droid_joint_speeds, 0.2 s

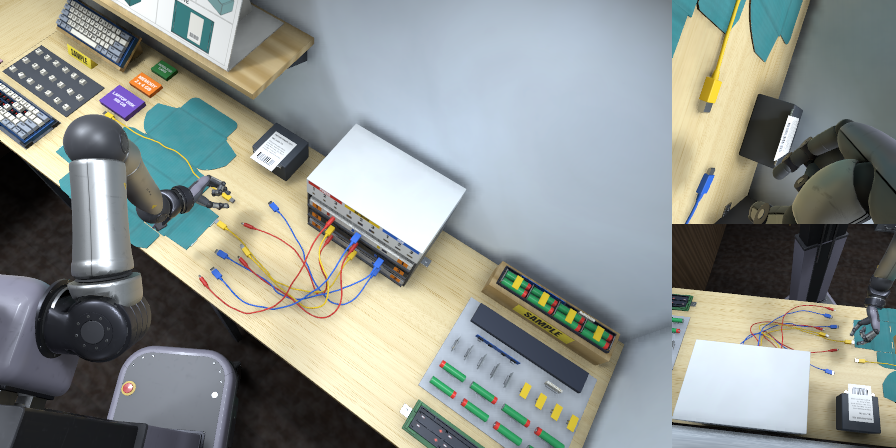R joints 122 -9 6 118 54 58 -66, 470 -222 114, 5 -76 -65, 100 6 1, 13, tips 12 21 104, 13 58 105, 5 36 62, -8 34 55. Torso joints 834. Base. Camera -92 -488 1130, 45 -2 -89, 7 -100 5

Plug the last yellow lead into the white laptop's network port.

[-0.25, 0.15, 0.13, -0.56, 0.61, -0.14, -0.12, 0.83, 0.000, 0.000, 0.000, 0.000, 0.000, 0.000, 0.000, 0.000, 0.000, 0.000, 0.000, 0.000, 0.000, 0.000, 0.000, 0.00]
